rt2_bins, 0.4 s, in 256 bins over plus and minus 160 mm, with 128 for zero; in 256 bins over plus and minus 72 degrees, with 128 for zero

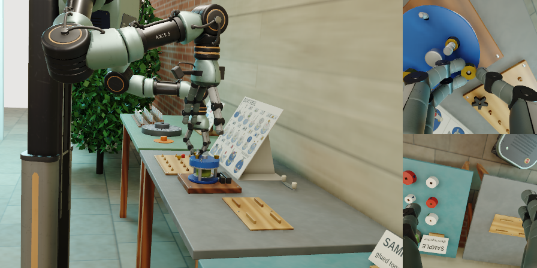R 384 -370 349, 3 0 -100, -50 87 -1, 126, tips 0 -75 146, 12 74 147, -12 74 147. L 349 336 126, 0 0 -100, -92 40 0, 11, tips 0 16 145, 12 -14 147, -12 -11 146. Base. Camera 407 -1477 519, -2 98 -18, 100 4 7

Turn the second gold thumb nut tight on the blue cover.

0 128 128 128 128 128 128 0 128 128 128 128 128 128 128 128 128 128 127 128 128 128 159 223 128 133 130 128 121 130 128 123 129 128 128 128
